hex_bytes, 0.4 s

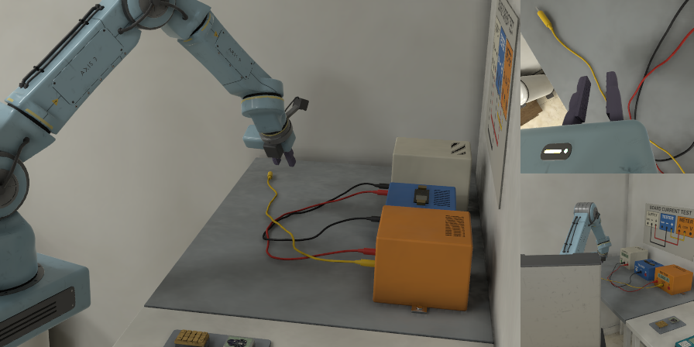R 67 521 1756, 31 80 51, 89 -4 -46, 24. Base. Camera 1417, 0 30 95, 100 -1 0

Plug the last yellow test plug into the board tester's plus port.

AE34E9B14AD199C543AA0800800800
